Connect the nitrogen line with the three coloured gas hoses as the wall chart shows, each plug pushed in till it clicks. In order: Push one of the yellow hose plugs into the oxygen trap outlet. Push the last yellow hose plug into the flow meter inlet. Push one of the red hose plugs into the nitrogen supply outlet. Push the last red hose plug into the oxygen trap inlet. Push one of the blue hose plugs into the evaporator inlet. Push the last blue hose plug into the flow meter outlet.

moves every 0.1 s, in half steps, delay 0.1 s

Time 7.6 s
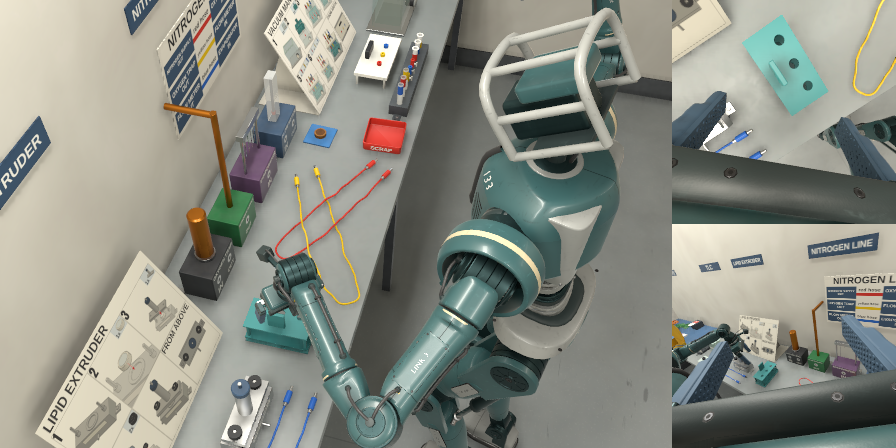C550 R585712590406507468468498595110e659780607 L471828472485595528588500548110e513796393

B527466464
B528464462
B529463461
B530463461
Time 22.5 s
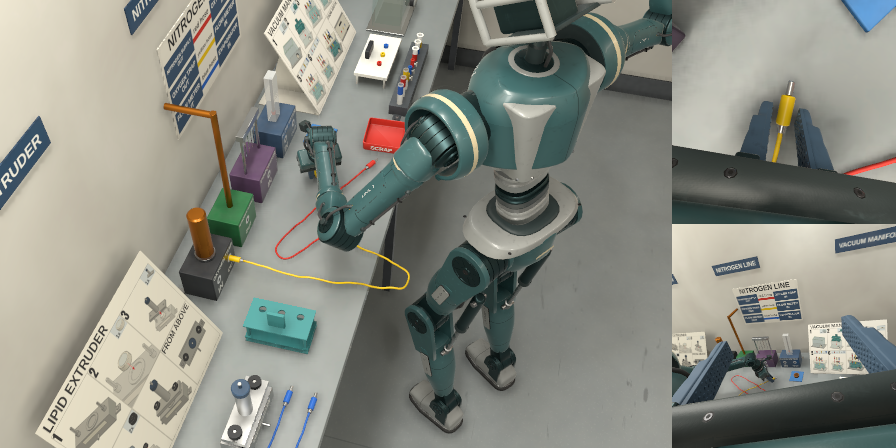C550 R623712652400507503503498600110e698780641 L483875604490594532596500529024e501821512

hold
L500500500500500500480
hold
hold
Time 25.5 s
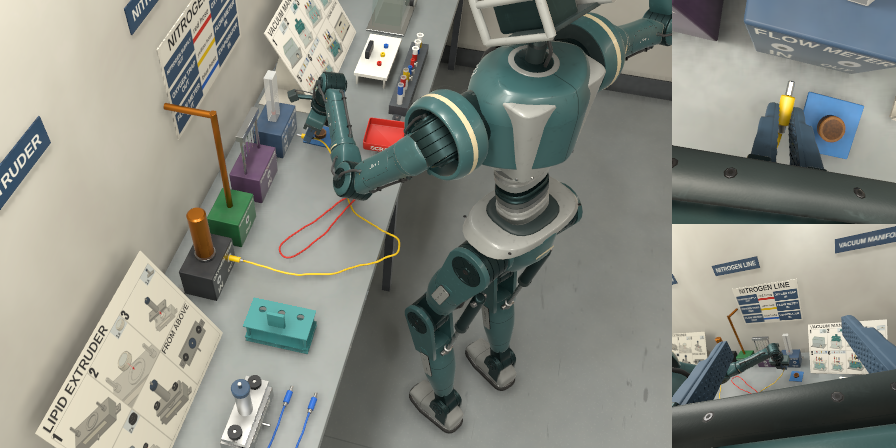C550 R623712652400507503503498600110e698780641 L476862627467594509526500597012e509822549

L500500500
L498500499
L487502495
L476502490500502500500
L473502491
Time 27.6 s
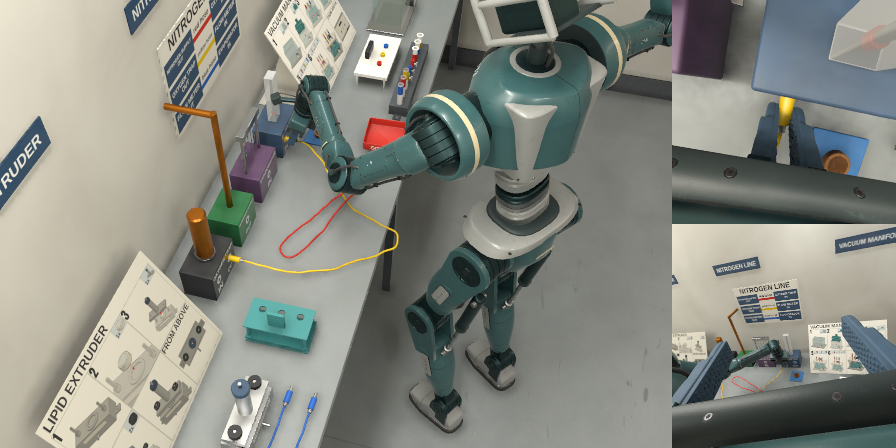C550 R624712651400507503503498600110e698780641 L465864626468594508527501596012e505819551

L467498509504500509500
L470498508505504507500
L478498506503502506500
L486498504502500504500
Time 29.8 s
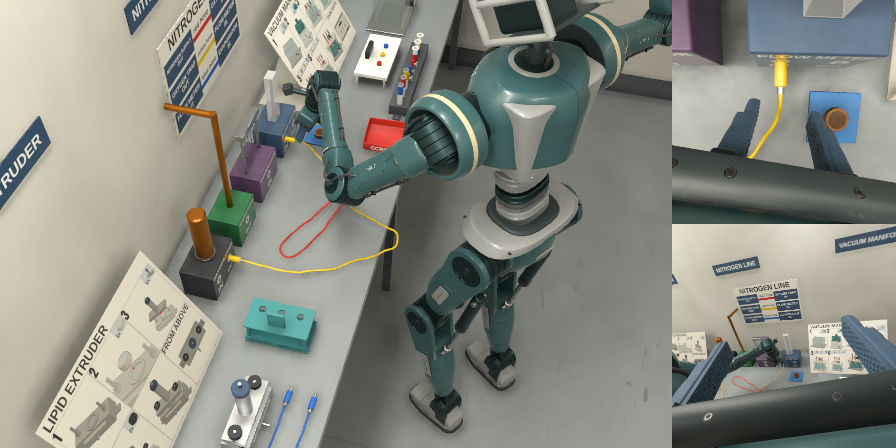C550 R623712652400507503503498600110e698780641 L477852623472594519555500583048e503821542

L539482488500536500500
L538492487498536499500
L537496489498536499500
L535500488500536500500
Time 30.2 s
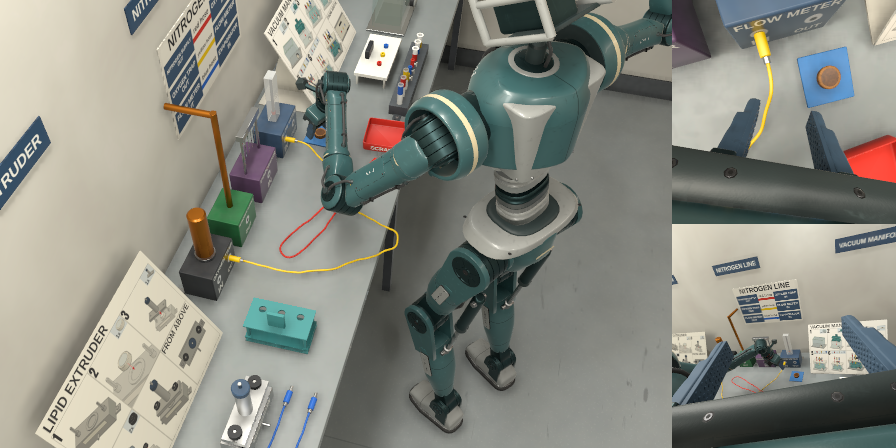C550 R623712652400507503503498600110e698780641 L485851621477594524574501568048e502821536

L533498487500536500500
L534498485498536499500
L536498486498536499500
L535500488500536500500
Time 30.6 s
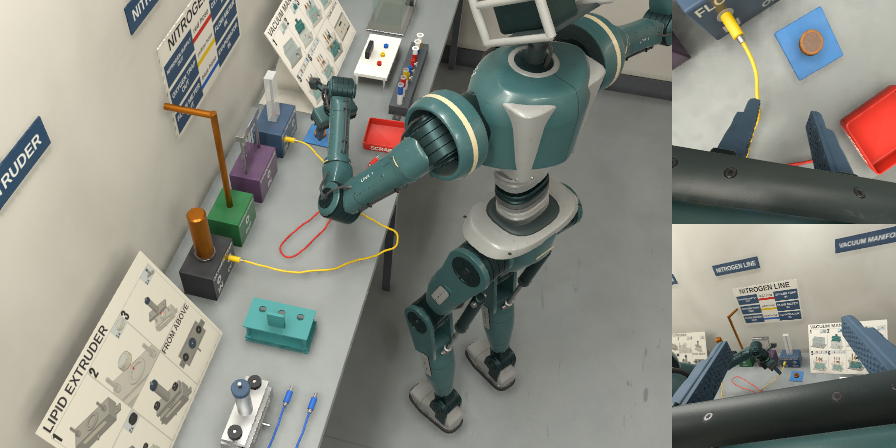C550 R623712652400507503503498600110e698780641 L493850618485595529590501544048e500821530

L533500487500536500500
L534498485498538499500
L536498486498538499500
L536498486500536500500
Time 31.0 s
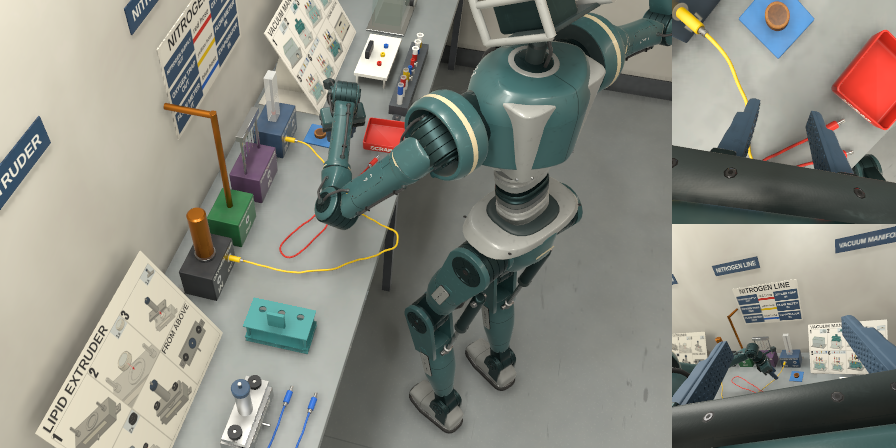C550 R623712652400507503503498600110e698780641 L500850615494595531599501517048e498820526

L534498485500536500500
L535498483500536500500
L537498485500536500500
L534502485498536499500
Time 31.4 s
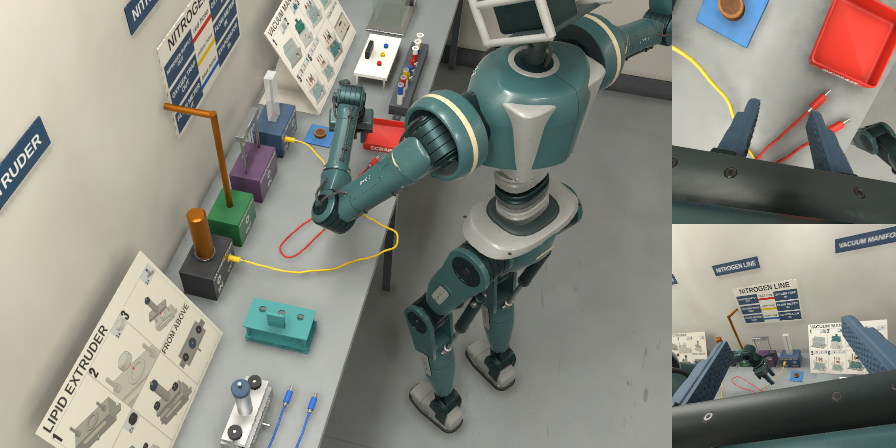C550 R623712652400507503503498600110e698780641 L509850611504595532599501485048e497819523

L533504487498536499500
L531510490500536500500
L529520494500536500500
L525532501500534500500
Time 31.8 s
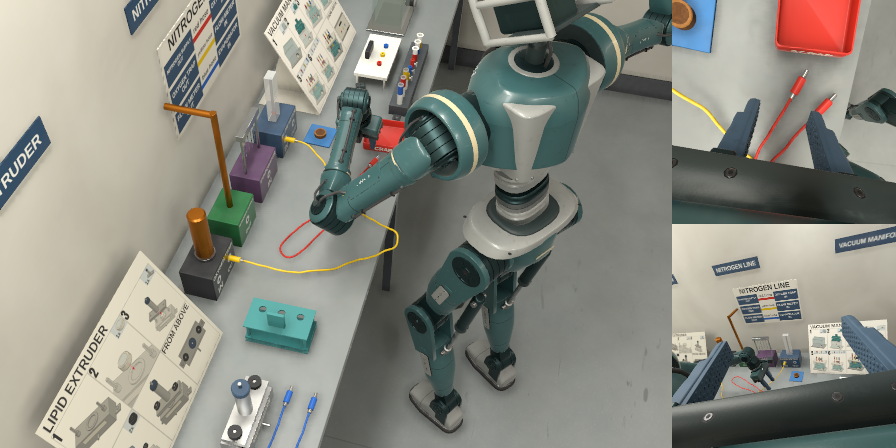C550 R623712652400507503503498600110e698780641 L515852609512595529592501462048e496818522

L522544506500534500500
L515542506500528500500
L509534508500518500500
L506522506500510500500
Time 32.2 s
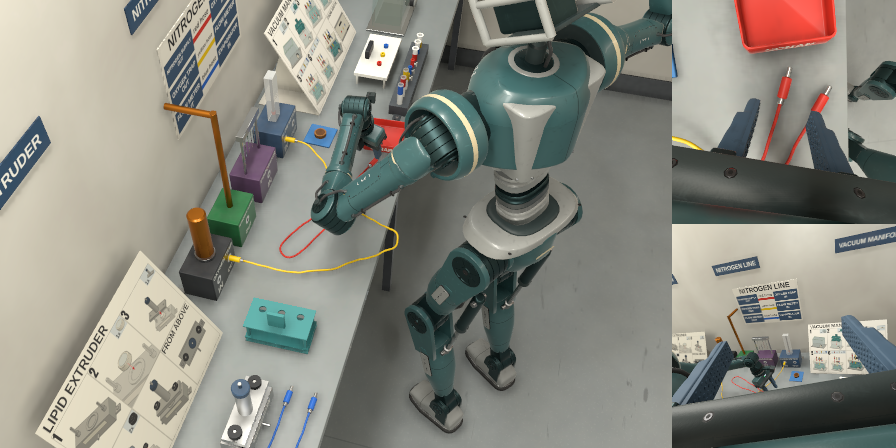C550 R623712652400507503503498600110e698780641 L519861611518595526582500443048e497819523

hold
L500500500500502500500
hold
hold
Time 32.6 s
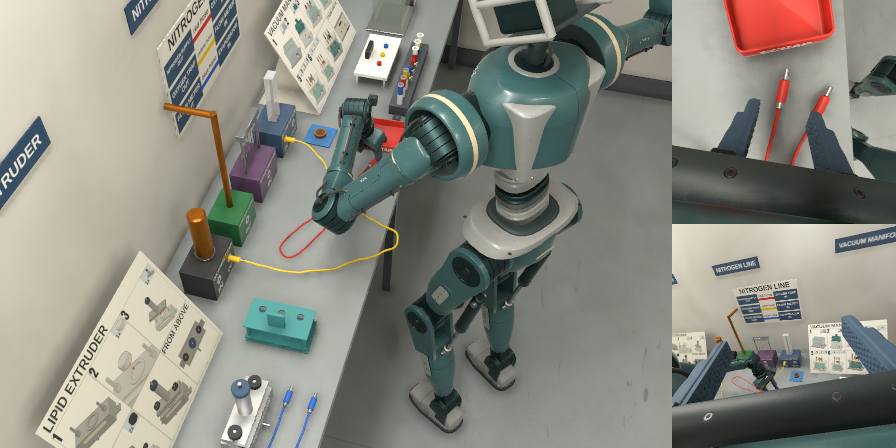C550 R623712652400507503503498600110e698780641 L519862611518595526581500441048e497819523

L500514504500500500476
L502528508
L504538509
L506540510
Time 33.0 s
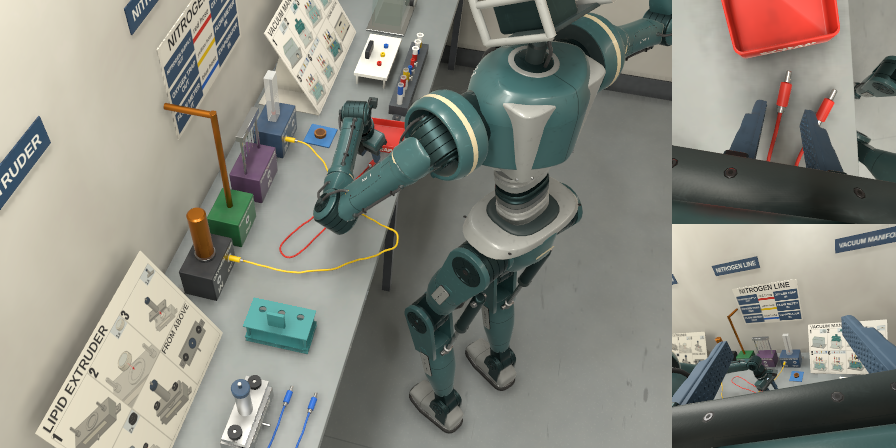C550 R623712652400507503503498600110e698780641 L520868613518595525581500441024e499821524

L507536509
L505528507
L503522506
L504518505
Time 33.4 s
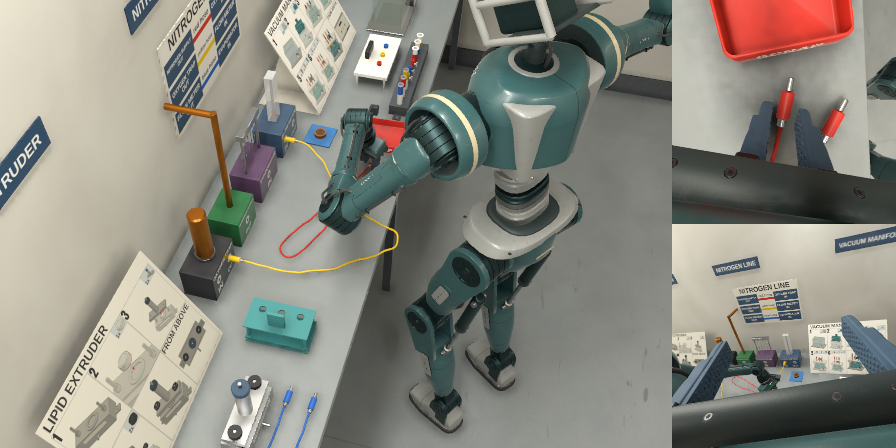C550 R623712652400507503503498600110e698780641 L521874614518595526581500441024e501823526

L502512501
hold
hold
L500502500500500500496
hold
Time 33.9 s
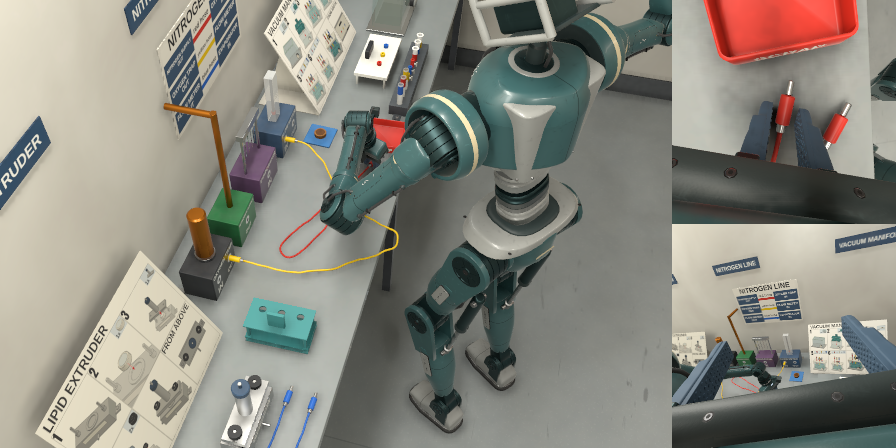C550 R623712652400507503503498600110e698780641 L521875614518595526581500441024e502823526

hold
L497502501500500500480
hold
hold
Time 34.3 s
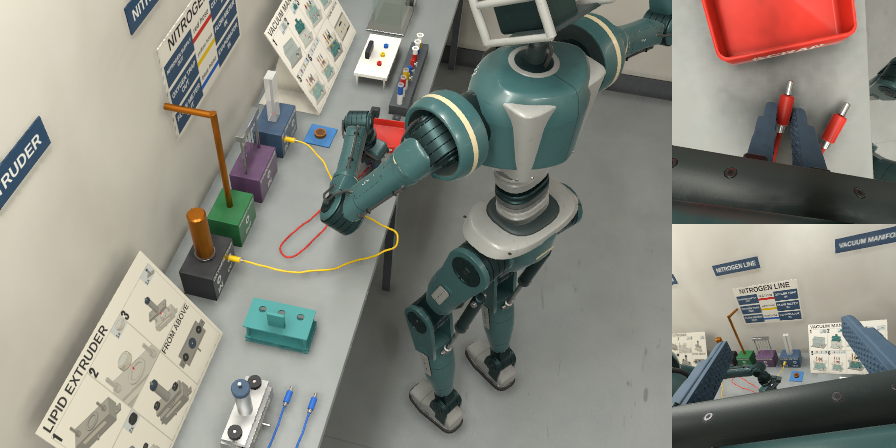C550 R623712652400507503503498600110e698780641 L521875614519595525581500441013e502823526

L499502502
hold
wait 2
L497480501500494500500
L497456501500486500500
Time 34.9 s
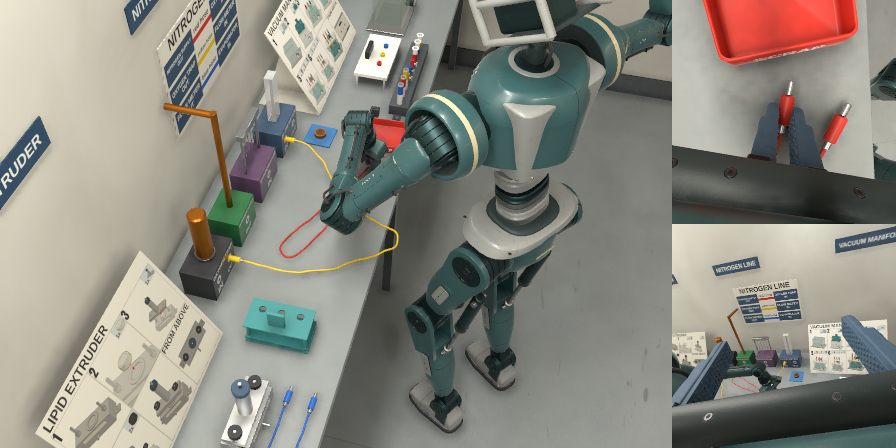C550 R623712652400507503503498600110e698780641 L521874615518595526582500442012e501823526

L497428501500480500500
L497410498500474500500
L490408489498468499500
L482420480498464499500
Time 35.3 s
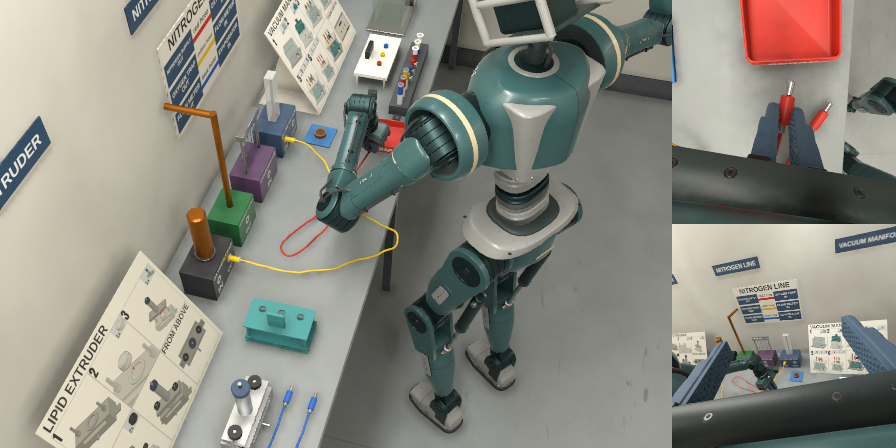C550 R623712652400507503503498600110e698780641 L520856614513595529592500460012e499821526

L473442470500462500500
L465462461500462500500
L457480454500464500500
L454494448498464499500
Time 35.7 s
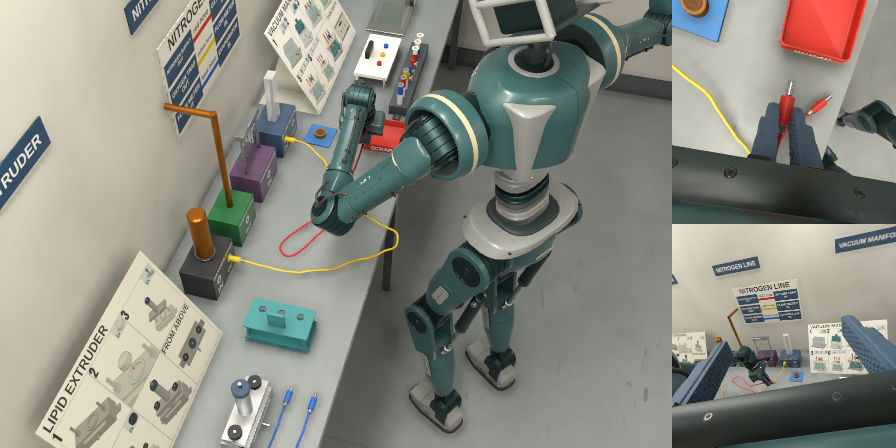C550 R623712652400507503503498600110e698780641 L512846605504595532599500488012e496818519

L452502444498462499500
L452504444500462500500
L452504444500464500500
L450502443500464500500
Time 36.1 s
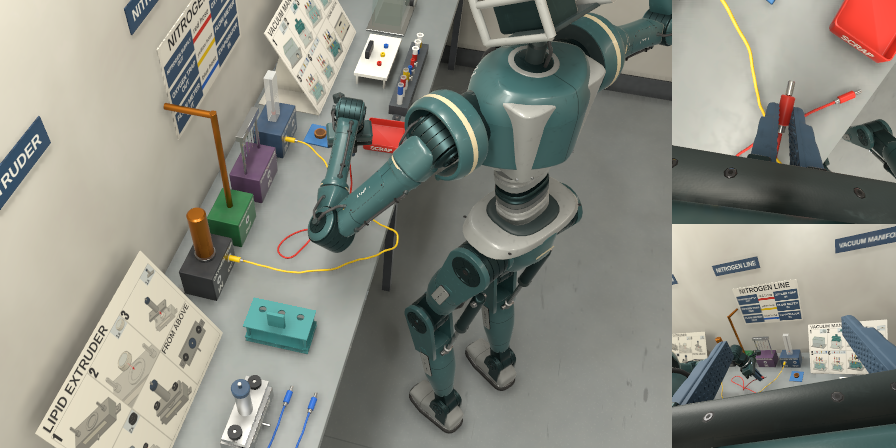C550 R623712652400507503503498600110e698780641 L501846593495595531599500516012e496815504

L451502441499464502500
L451504441499462502500
L450504443500462500500
L450502443500464500500
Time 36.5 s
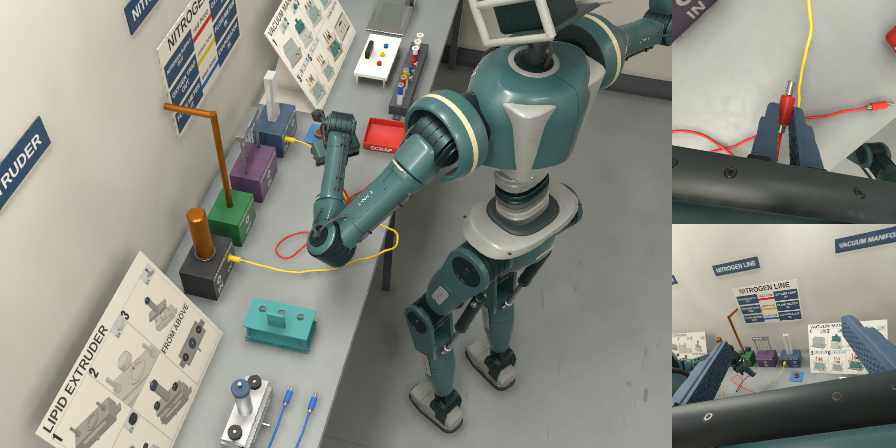C550 R623712652400507503503498600110e698780641 L490847580486595529590500544012e496809490

L451502441498464499500
L453502442498462499500e509472452
L453504442500462500500e515474455
L451504441499464502500e515474458
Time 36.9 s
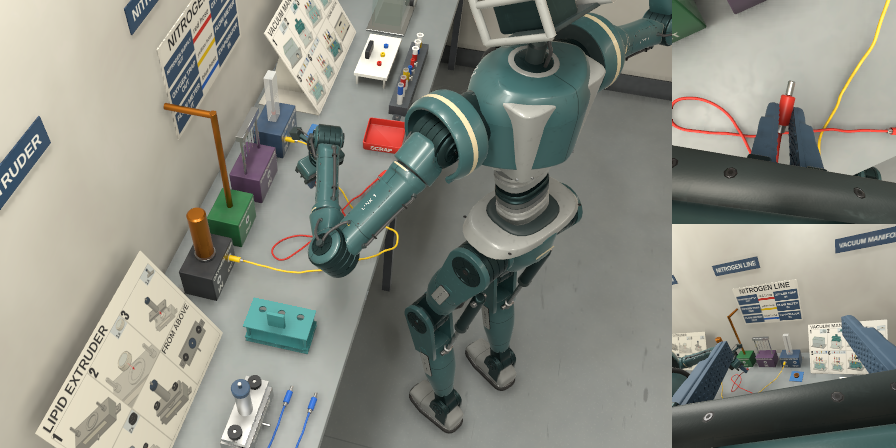C550 R623712652400507503503498600110e698780641 L480847567479595523574500568012e498802479

L450506443499464502500e516480465
L451510446500462500500
L449520456500462500500
L446532469498464499500
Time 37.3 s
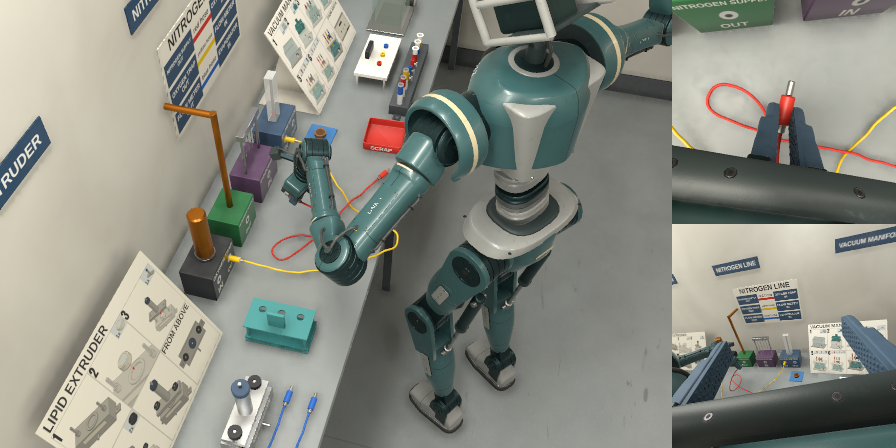C550 R623712652400507503503498600110e698780641 L469850555473595516551500586012e502800473

L446544482498466499500
L447552495500468500500
L460546502501474503500
L474534505499484502500
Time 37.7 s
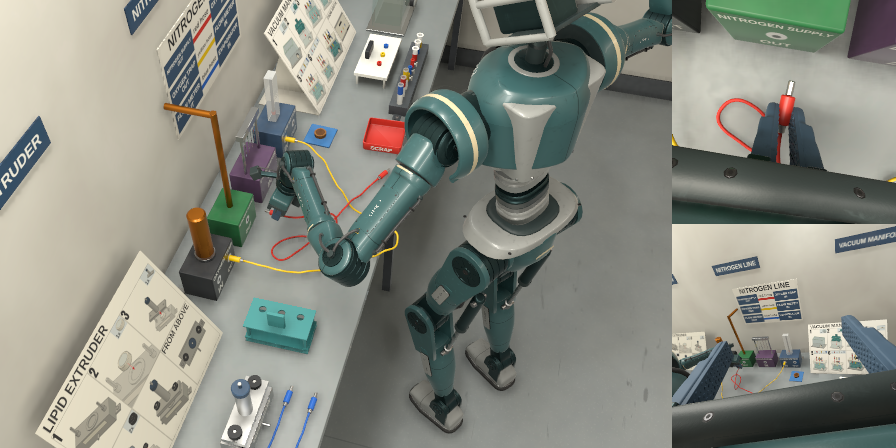C550 R623712652400507503503498600110e698780641 L458860553470595509529500596012e503807479

L486516504500494500500
hold
L501500498500500500500
hold
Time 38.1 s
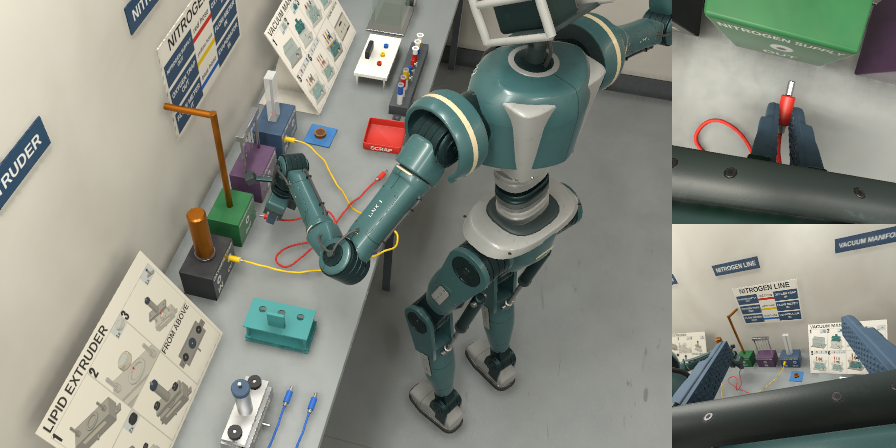C550 R623712652400507503503498600110e698780641 L456862553470595508526500596012e503808480

hold
hold
hold
hold
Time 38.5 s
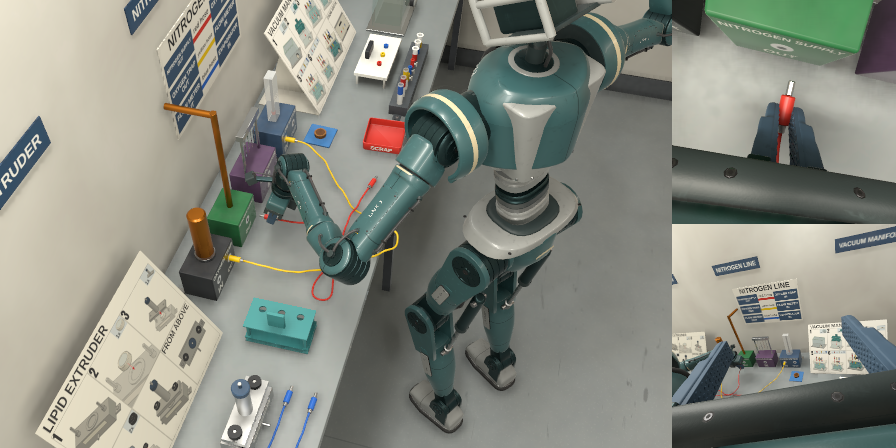C550 R623712652400507503503498600110e698780641 L456862553470595508527500596012e503808480

hold
hold
L487502495
L474502489
L473502491
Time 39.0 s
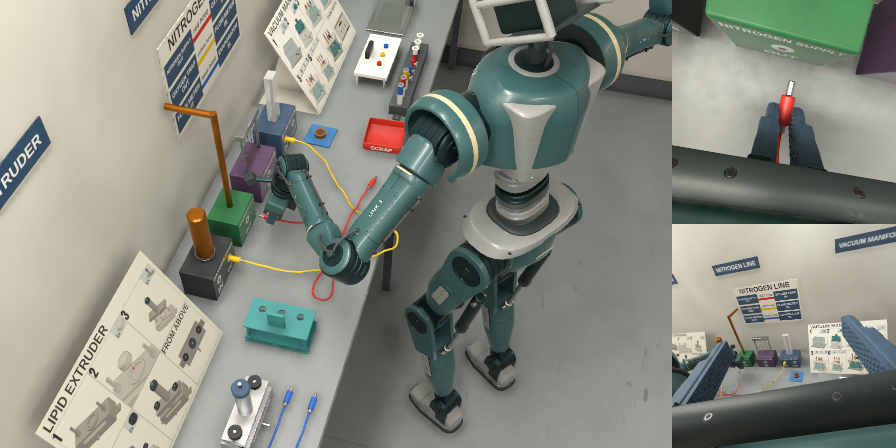C550 R623712652400507503503498600110e698780641 L454862553470595508527500596012e503808480

L477502491
L483502497
L487504502
L491506504
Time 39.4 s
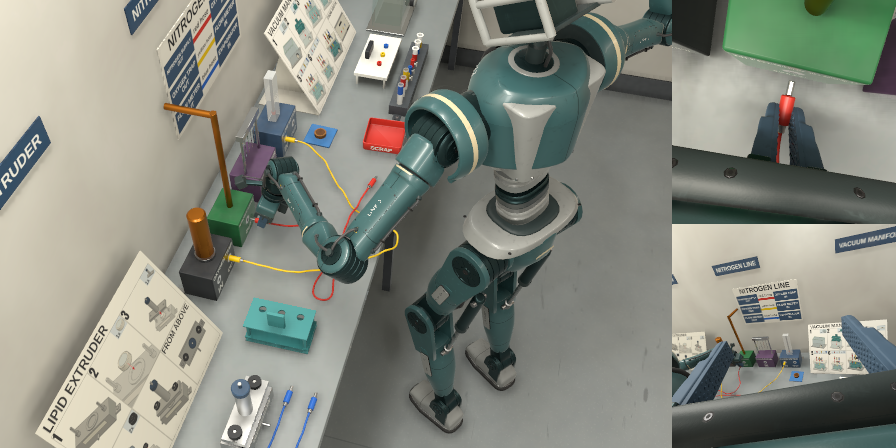C550 R623712652400507503503498600110e698780641 L449863552470595508527500596012e502807481

L492506502
L492504502
L489500503
hold
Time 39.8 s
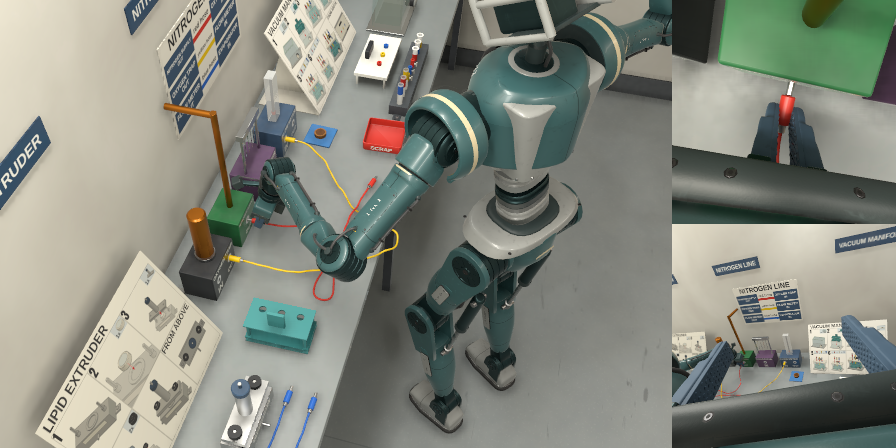C550 R623712652400507503503498600110e698780641 L448864552470595508527500596012e501808482

hold
hold
L488500505501500503500
L478500506
L470500508501500505500
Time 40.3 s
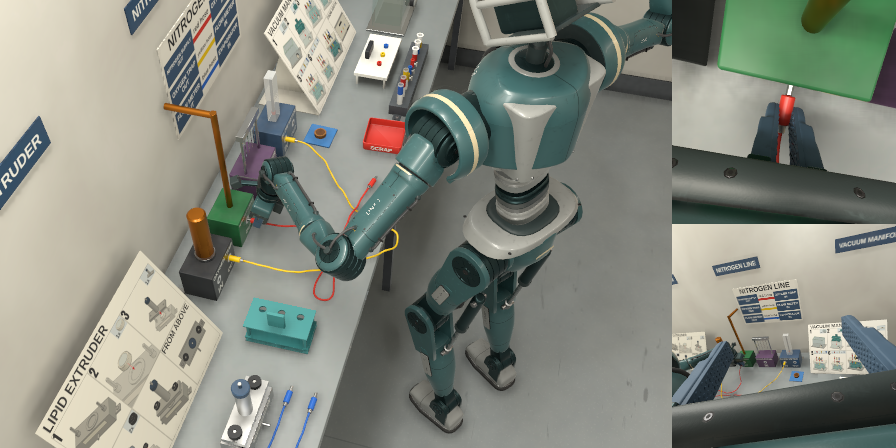C550 R623712652400507503503498600110e698780641 L447864552470595508526501596012e501808483

L466498510502500508500
L463498511504498509500
L463498511
hold
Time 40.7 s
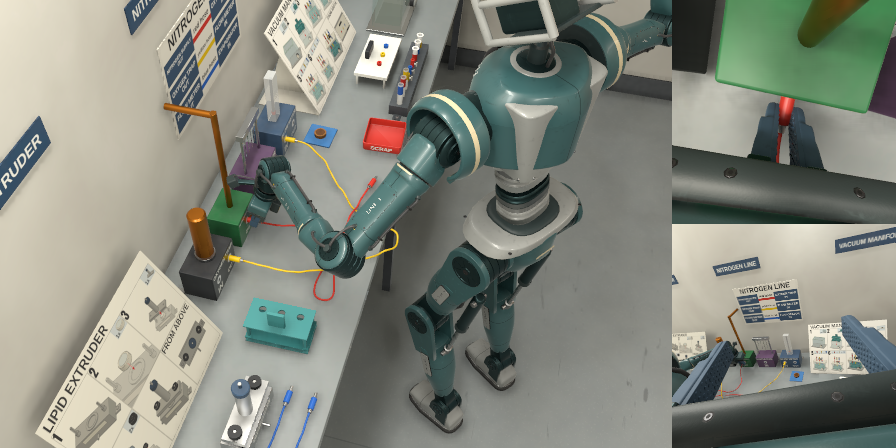C550 R624712651400507503503498600110e698780641 L445864553470595507526501597012e500809485

L470498508504504509500
L478498506503502506500
L486498504502500504500
L495498501502500501500
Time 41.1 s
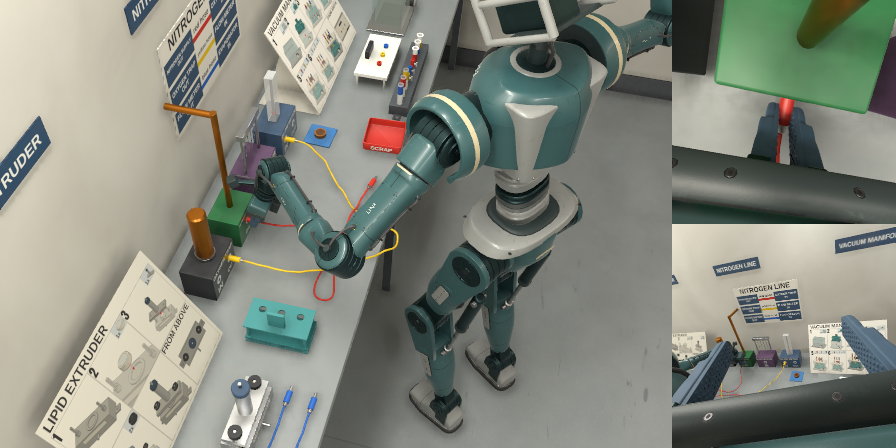C550 R624712652400507503503498600110e698780641 L445864553470595508527501596012e500808484

L503498499
hold
L503498499500500500500
hold
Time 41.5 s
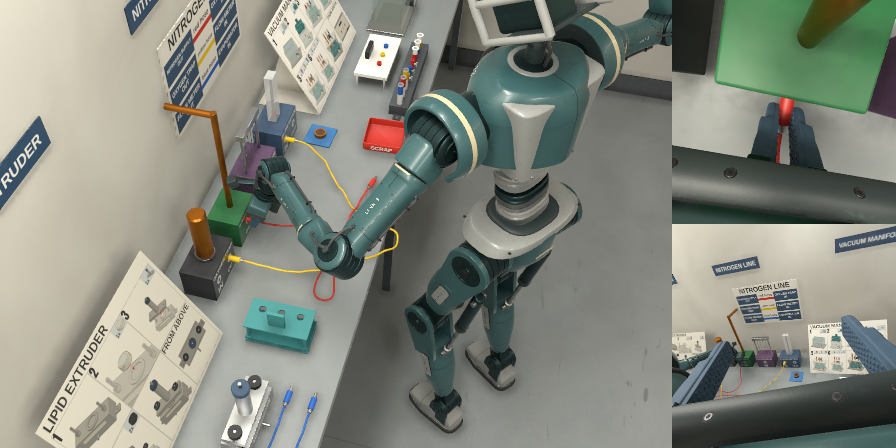C550 R623712652400507503503498600110e698780641 L445864553469595508527500596012e500808484

hold
L503498499500500500514
hold
hold
hold
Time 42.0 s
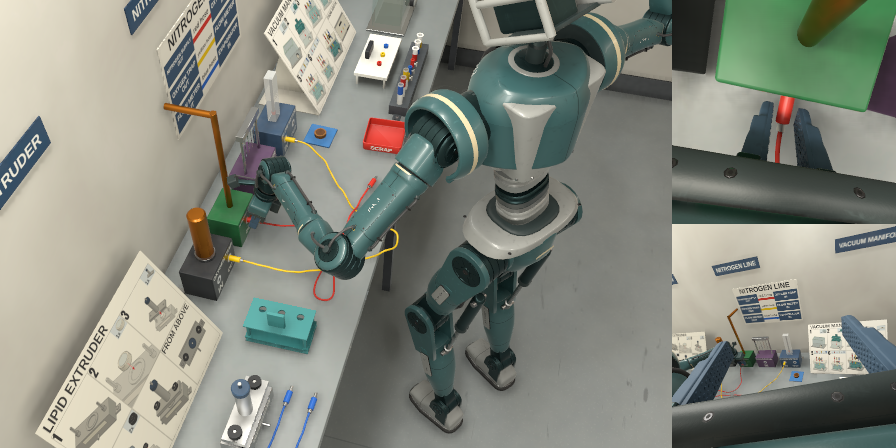C550 R623712652400507503503498600110e698780641 L445864553469595508527500596026e501808483

L503500499500500500522
L511490497500506500500
L521478496500514500500
L532464493500524500500
